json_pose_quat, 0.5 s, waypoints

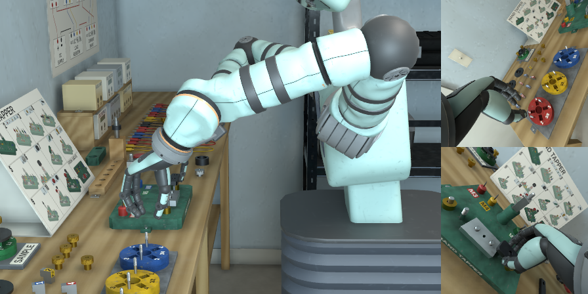R 449 -206 69, 0 -5 -100, 100 0 0, 19, tips 14 23 105, 20 55 105, 5 54 105. L 397 451 217, 0 0 -100, -94 34 0, 19, tips 13 -23 105, 20 -55 105, 5 -55 105. Base. Camera 197 1555 617, 7 -96 -26, -100 -7 -1
{"right": {"position": [0.449, -0.206, 0.069], "rotation": [0.017, 0.706, 0.708, -0.019], "gripper": 0.019, "thumb": [0.014, 0.023, 0.105], "index": [0.020, 0.055, 0.105], "middle": [0.005, 0.054, 0.105]}, "left": {"position": [0.397, 0.451, 0.217], "rotation": [0.002, -0.575, 0.818, -0.001], "gripper": 0.019, "thumb": [0.013, -0.023, 0.105], "index": [0.020, -0.055, 0.105], "middle": [0.005, -0.055, 0.105]}, "base": [0.000, 0.000, 0.000]}

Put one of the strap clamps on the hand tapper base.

{"right": {"position": [0.448, -0.205, 0.060], "gripper": 0.004, "thumb": [0.014, 0.036, 0.101], "index": [0.020, 0.048, 0.104], "middle": [0.005, 0.048, 0.102]}, "left": {"middle": [0.005, -0.056, 0.105]}}
